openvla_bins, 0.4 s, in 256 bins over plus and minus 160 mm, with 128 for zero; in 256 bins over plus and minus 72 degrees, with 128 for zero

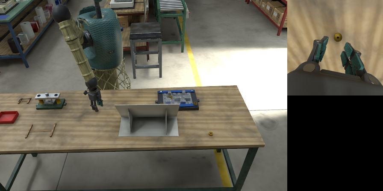R -356 83 1817, 6 77 64, 49 -58 65, 50. Base. Camera 1276, -5 -77 -64

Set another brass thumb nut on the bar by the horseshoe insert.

121 129 137 124 78 86 114 128 128 128
